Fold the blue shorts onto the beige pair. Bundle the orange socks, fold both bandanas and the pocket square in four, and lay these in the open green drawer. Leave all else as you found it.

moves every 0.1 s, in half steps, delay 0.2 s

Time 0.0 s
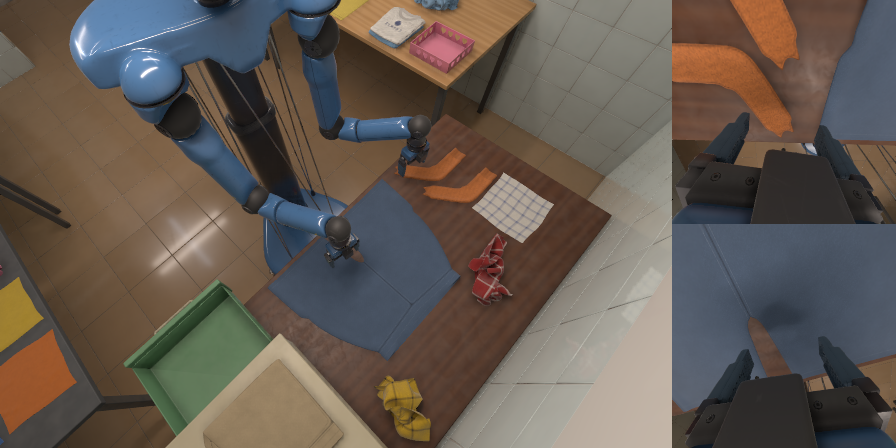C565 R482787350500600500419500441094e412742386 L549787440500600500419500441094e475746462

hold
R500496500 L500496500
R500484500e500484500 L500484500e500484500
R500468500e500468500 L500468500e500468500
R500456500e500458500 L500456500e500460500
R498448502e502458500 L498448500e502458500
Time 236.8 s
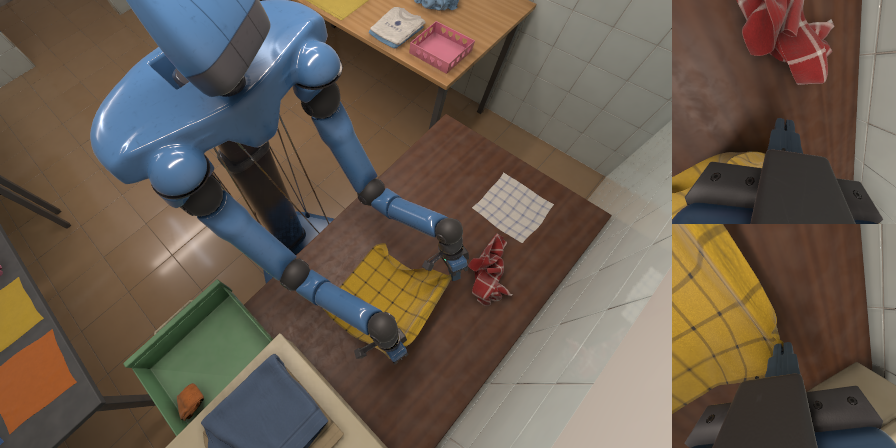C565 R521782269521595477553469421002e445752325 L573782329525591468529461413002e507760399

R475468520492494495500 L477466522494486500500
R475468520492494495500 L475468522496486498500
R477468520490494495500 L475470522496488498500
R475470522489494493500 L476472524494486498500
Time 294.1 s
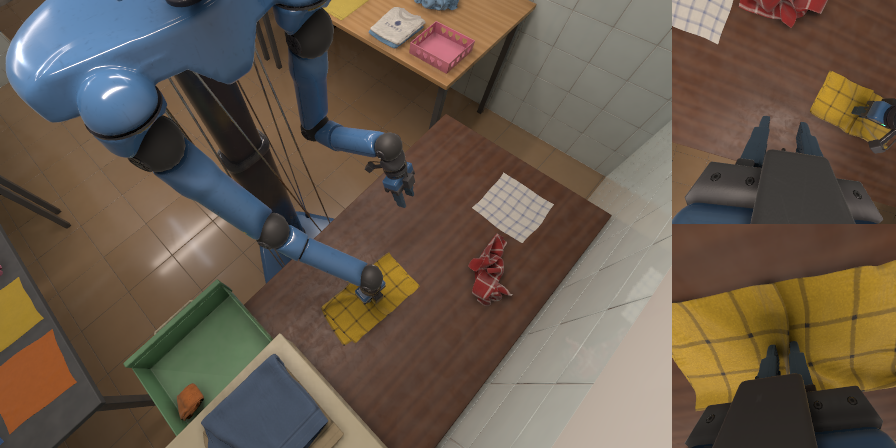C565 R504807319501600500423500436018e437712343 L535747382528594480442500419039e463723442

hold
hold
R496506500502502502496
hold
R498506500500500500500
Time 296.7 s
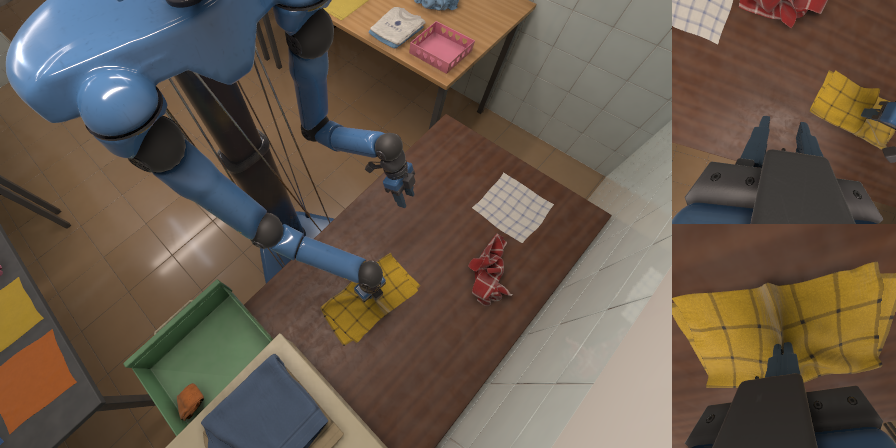C565 R504795319502600499423500436002e430716346 L535747382528594480442500419039e463723442

R500456498496500498500
R500456498496500498500
R500454500
R500454500498498498500
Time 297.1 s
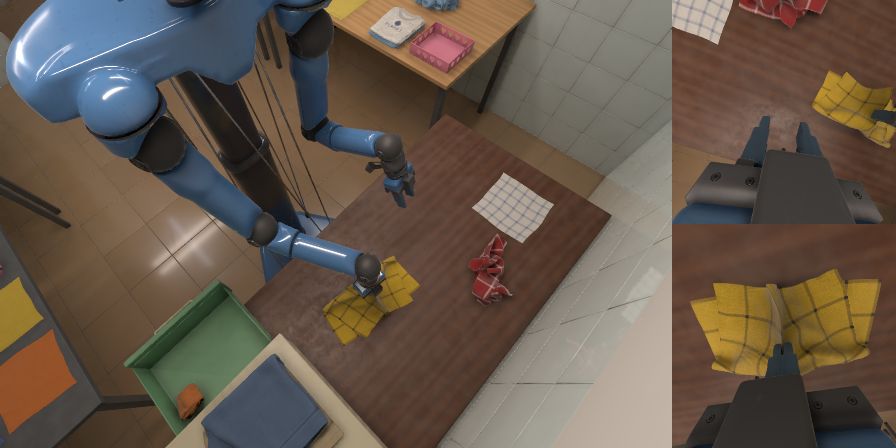C565 R504785318504600496424500435002e426717347 L535747382528594480442500419039e463723442

R500456500496498496500
R498456500
R498456500498500498500
R500454500498500498500
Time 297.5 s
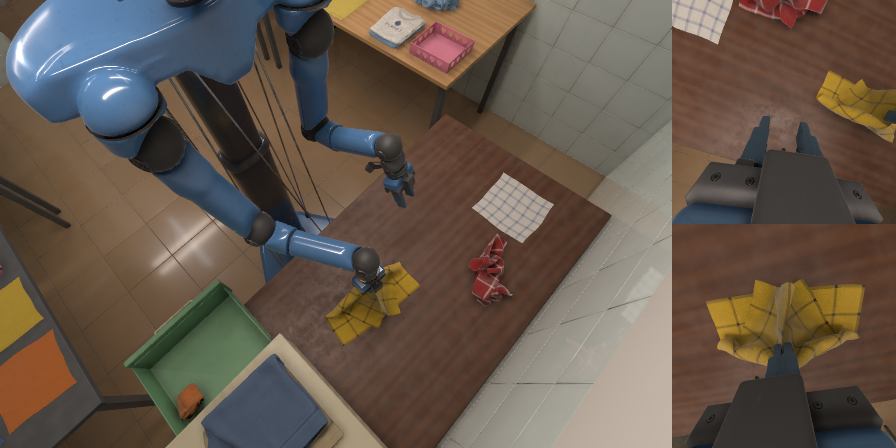C565 R504775318506600493425500434002e424718348 L535747382528594480442500419039e463723442

R500456500496498498500
R500456500
R500456500498500498500
R500464500
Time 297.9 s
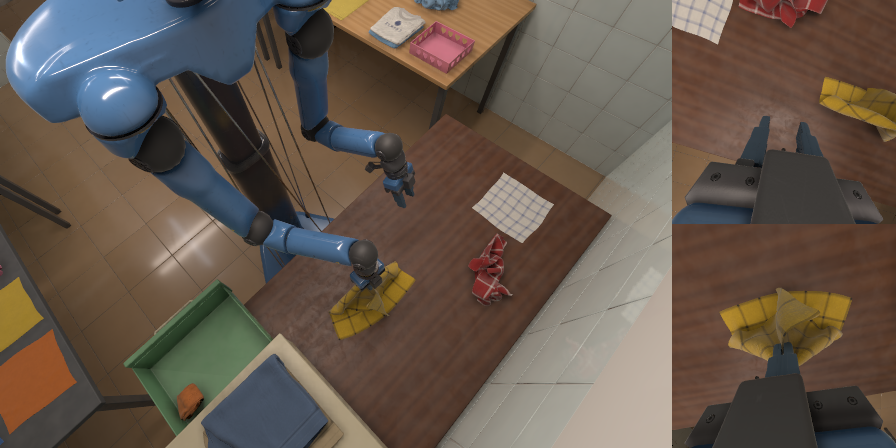C565 R504765318508599491425500434002e424718349 L535747382528594480442500419039e463723442

R500474500
R500486500500498500500
hold
hold
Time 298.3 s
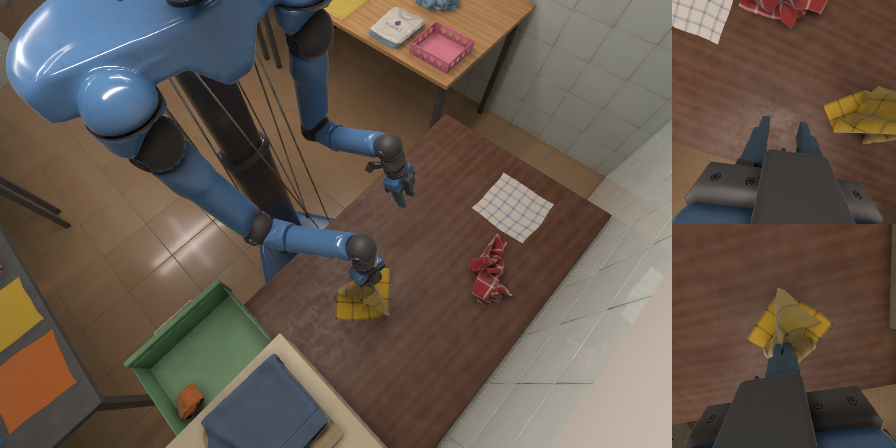C565 R504758318509599490425500434002e425718349 L535747382528594480442500419039e463723442

hold
hold
hold
hold
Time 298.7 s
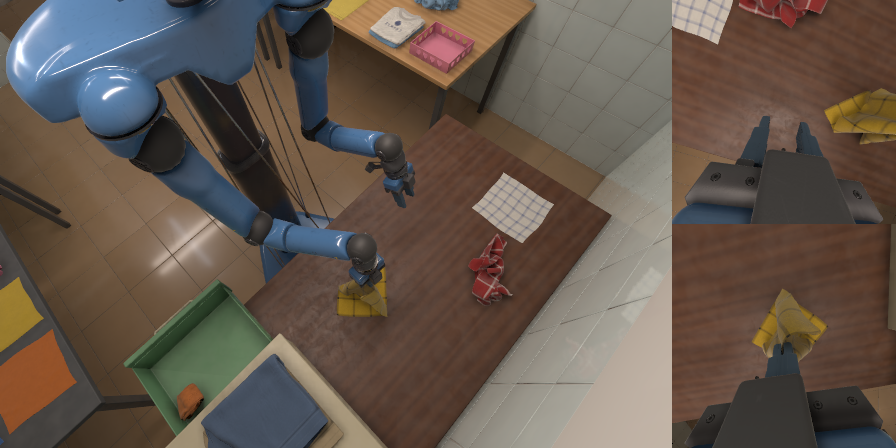C565 R504758318509599490426500433002e425718349 L535747382528594480442500419039e463723442

hold
hold
hold
hold
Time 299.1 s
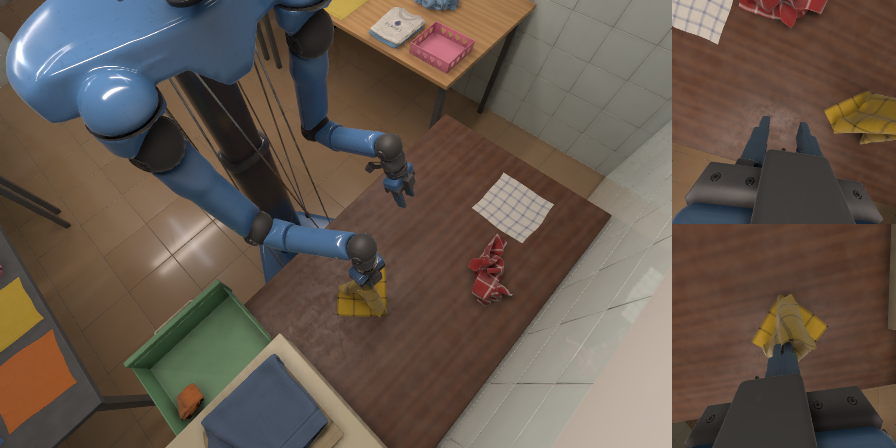C565 R504758318509599490426500433002e425718349 L535747382528594480442500419039e463723442

hold
hold
hold
hold
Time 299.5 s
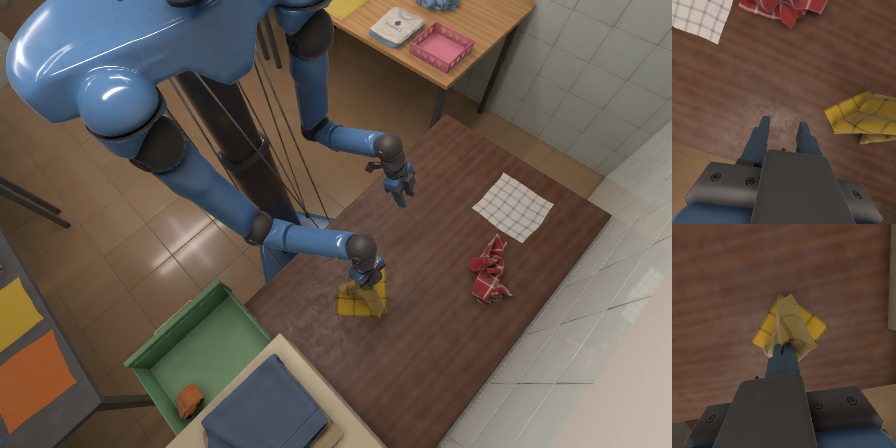C565 R504758318509599490426500433002e425718349 L535747382528594480442500419039e463723442

hold
hold
hold
hold
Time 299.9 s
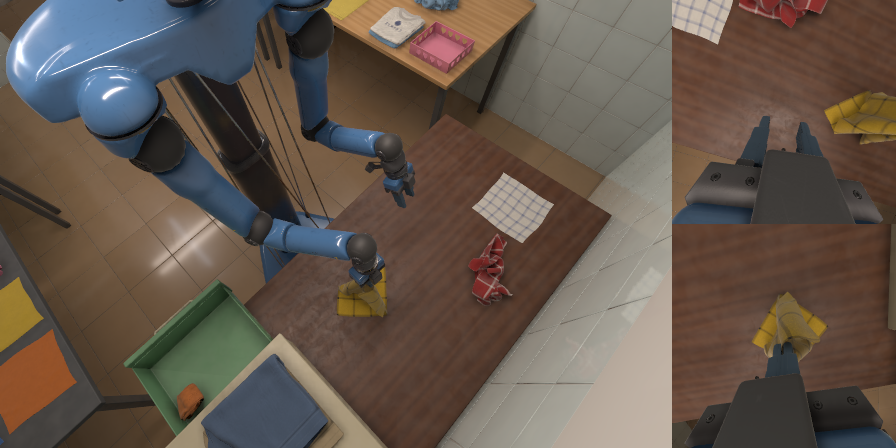C565 R504758318509599490426500433002e425718349 L535747382528594480442500419039e463723442

hold
hold
hold
hold
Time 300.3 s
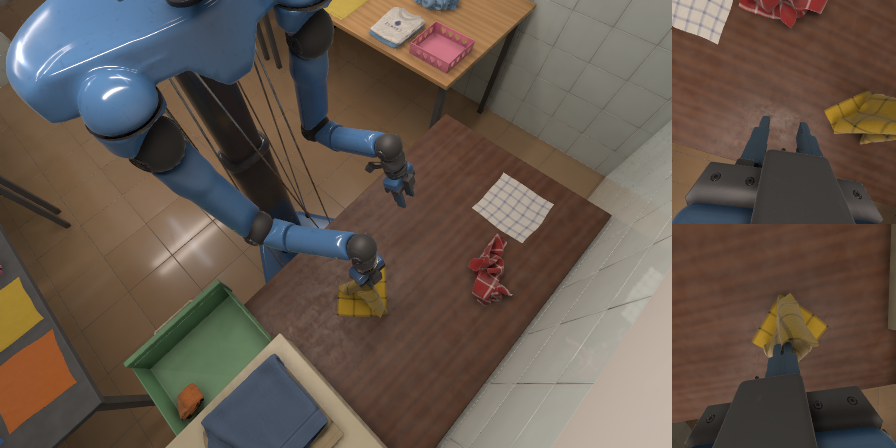C565 R504758318509599490426500433002e425718349 L535747382528594480442500419039e463723442

hold
R493506509
R483514515
R474524524
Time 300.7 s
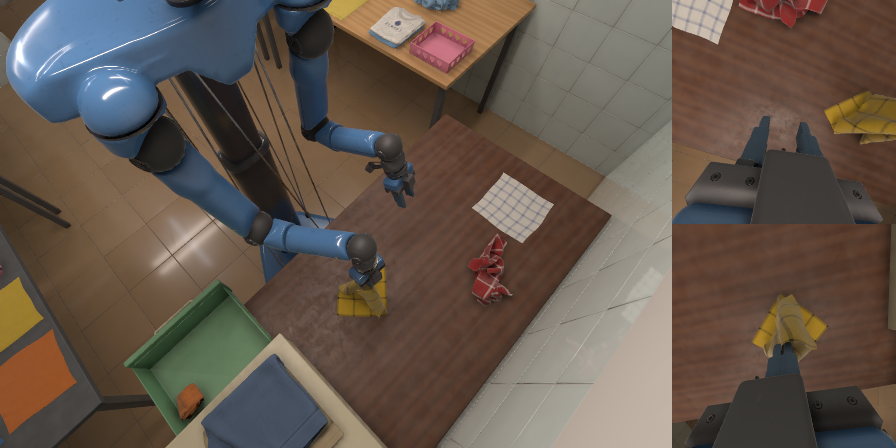C565 R503759319509599490425500433002e424718349 L535747382528594480442500419039e463723442

R468530530
R466532532502500502500
R466534532502498502500
R468536532
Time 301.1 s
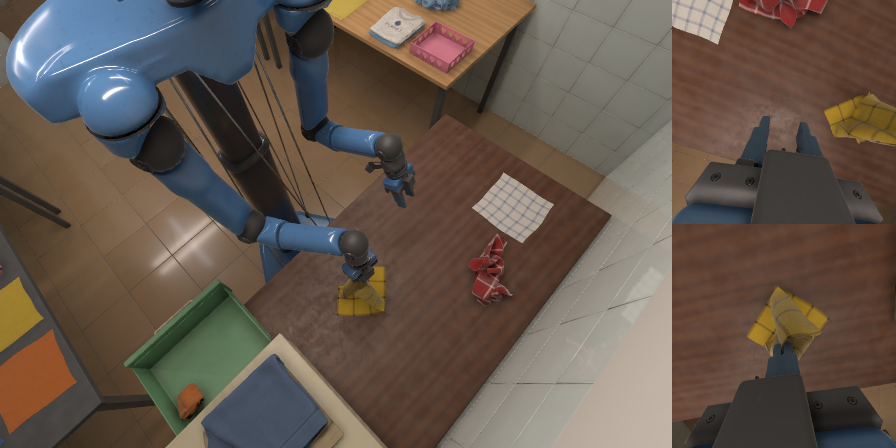C565 R497765325508599491425500433002e416721352 L535747382528594480442500419039e463723442

R468538532
R468540530502500502500
R468540528504498502500
R470540528502498502500
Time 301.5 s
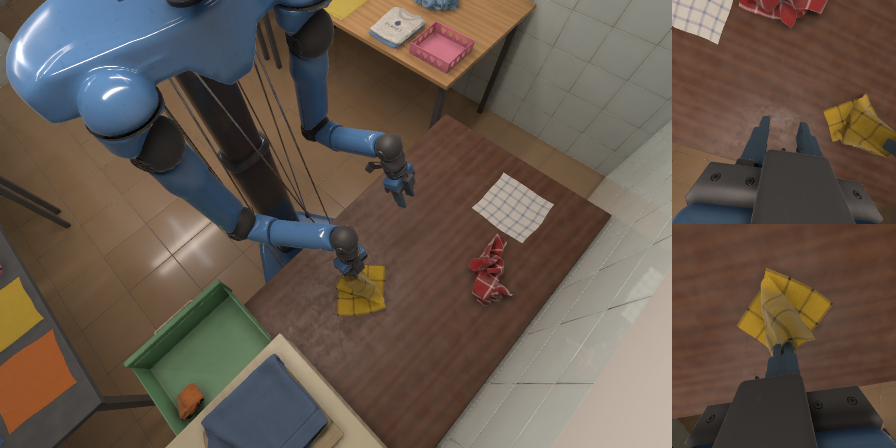C565 R490773332507599492426500433002e408722355 L535747382528594480442500419039e463723442

R472542528502498502500
R472544526502498502500
R472544526502498502500
R472544526502498504500
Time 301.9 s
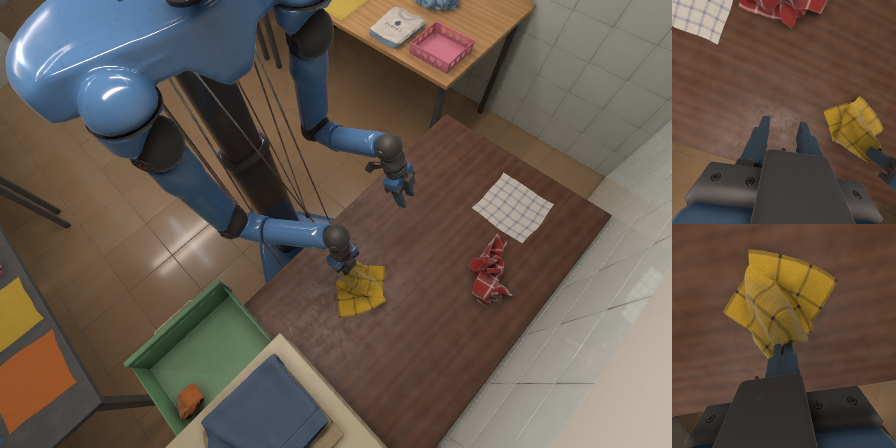C565 R483783338506600494427500432002e401723357 L535747382528594480442500419039e463723442

R474544526504496504500
R472544526
R474544526504498502500
R474544528504500504500
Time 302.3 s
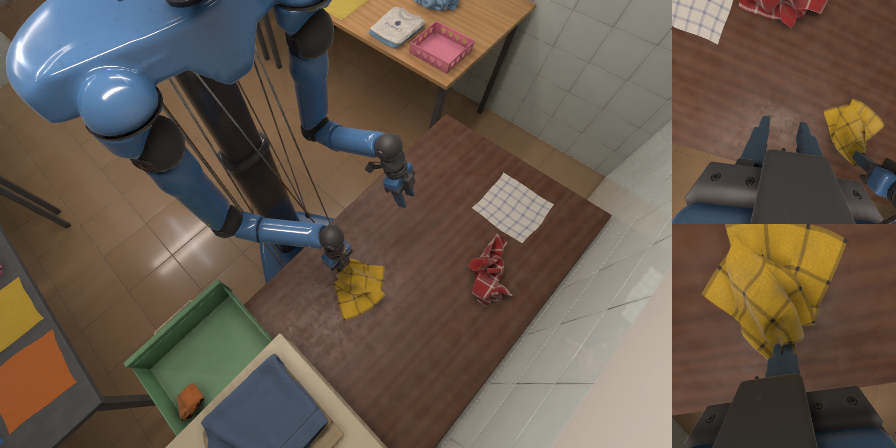C565 R477793344504600496429500430002e397723358 L535747382528594480442500419039e463723442

R474542528504500504500
R477534522504500504500
R485524515504500504500
R493512509
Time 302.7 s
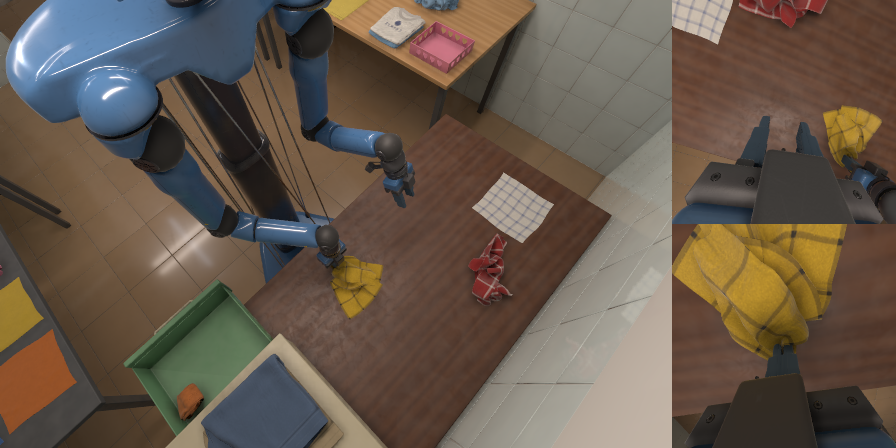C565 R472802349501600499429500430002e394723358 L535747382528594480442500419039e463723442

hold
hold
R498498500500500500522
R496496500500500500532
R498494500
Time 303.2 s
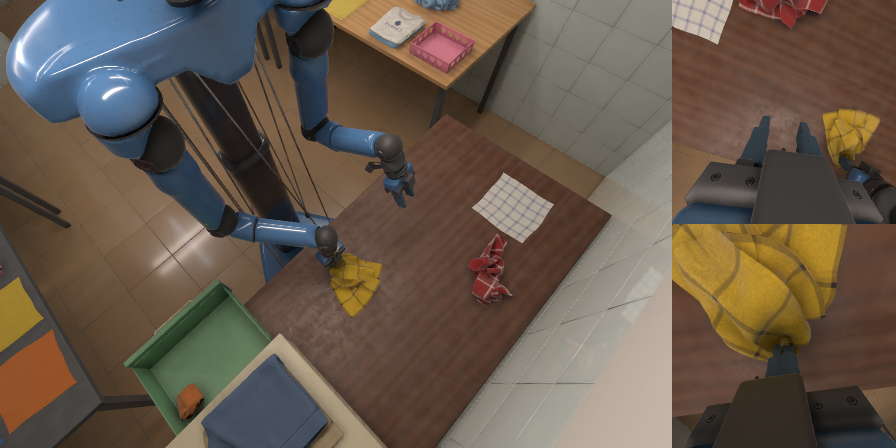C565 R471803350500600500429500430002e394723358 L535747382528594480442500419039e463723442

R500492500
R500482500
R498476500
R500484500
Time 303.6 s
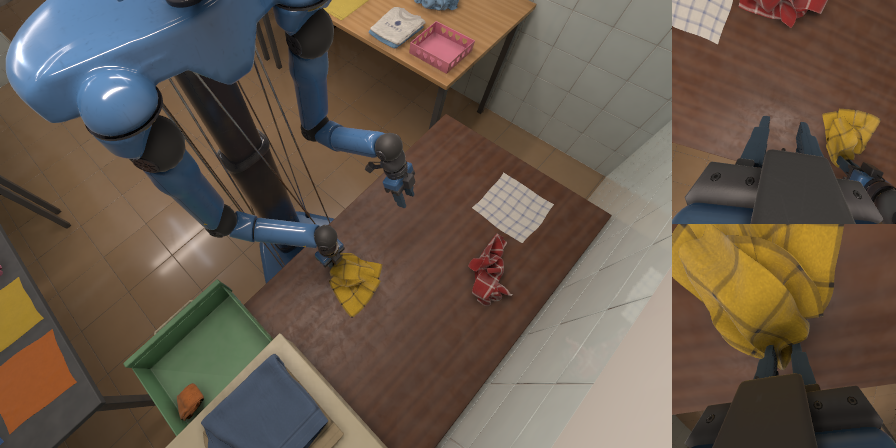C565 R471801350500600500429500430034e393723359 L535747382528594480442500419039e463723442

R500494500
hold
hold
hold
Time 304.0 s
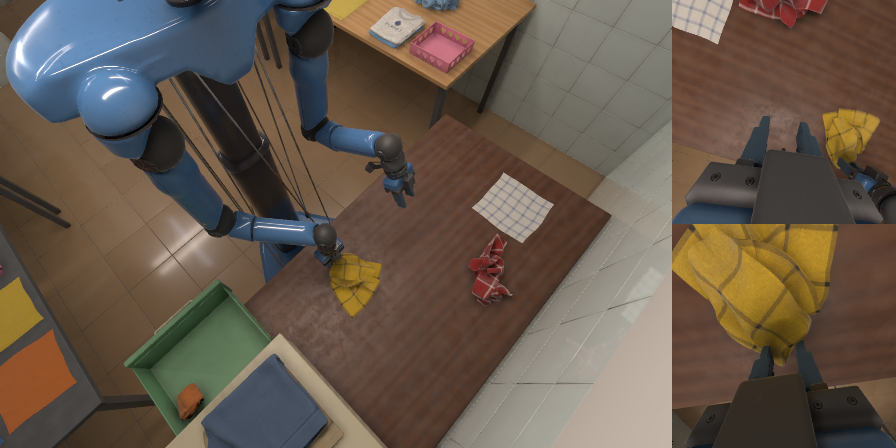C565 R471799350500600500429500430034e393723359 L535747382528594480442500419039e463723442

R500498500500500502506 L493506484502494504516
R500494500 L486516467503490508500
R500486500 L478526447505484512500
R500482498 L471532434507480514500
R500478496 L469534428507478516500
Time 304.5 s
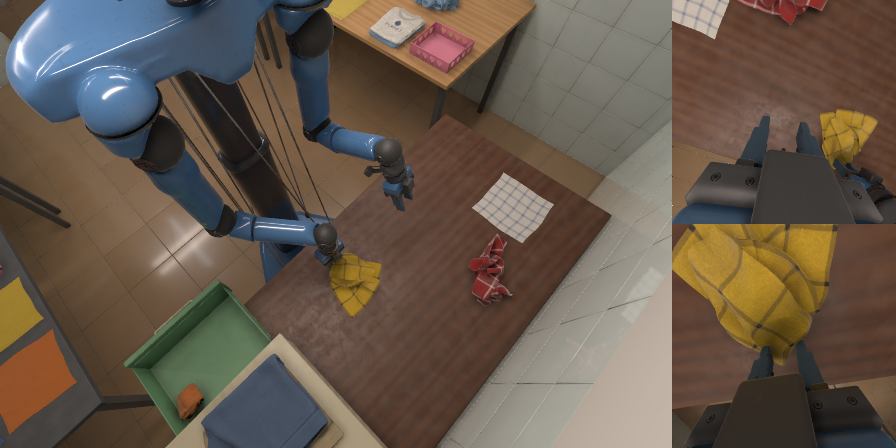C565 R471798350500600500429500430040e393723359 L533749377525595483446499416048e468723439

R500474494 L469534428507476516500
R498472494 L467534428507478516500
R497470492 L467532430507480516500
R500474494 L474524444505482514500
